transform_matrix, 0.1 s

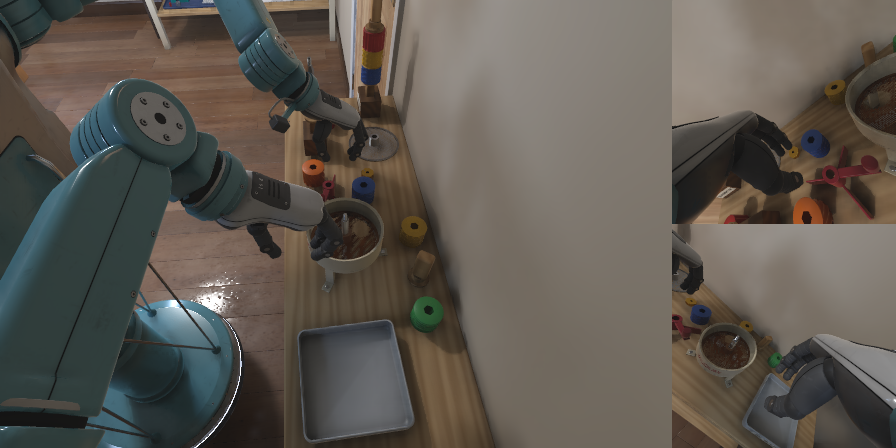R 483 34 209, -1 -1 -100, 98 20 -1, 36, tips 15 22 124, 24 72 126, 6 72 125. L 508 320 100, 0 0 -100, -95 -31 0, 35, tips 15 -22 124, 24 -72 125, 6 -72 125. Base. Camera 562 -191 586, -7 58 -81, 99 11 -1
right matrix: -0.198 0.980 -0.009 0.483 0.980 0.198 -0.014 0.034 -0.011 -0.012 -1.000 0.209; gripper: 0.036; thumb: 0.015 0.022 0.124; index: 0.024 0.072 0.126; middle: 0.006 0.072 0.125
left matrix: 0.310 -0.951 0.003 0.508 -0.951 -0.310 -0.002 0.320 0.003 -0.002 -1.000 0.100; gripper: 0.035; thumb: 0.015 -0.022 0.124; index: 0.024 -0.072 0.125; middle: 0.006 -0.072 0.125
base: 0.000 0.000 0.000

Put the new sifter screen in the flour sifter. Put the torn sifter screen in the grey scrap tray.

right matrix: -0.292 0.956 -0.001 0.503 0.956 0.292 -0.002 0.081 -0.001 -0.002 -1.000 0.193; gripper: 0.037; thumb: 0.015 0.021 0.125; index: 0.023 0.072 0.126; middle: 0.006 0.073 0.125
left matrix: 0.587 -0.810 0.003 0.530 -0.810 -0.587 -0.001 0.367 0.003 -0.002 -1.000 0.090; gripper: 0.036
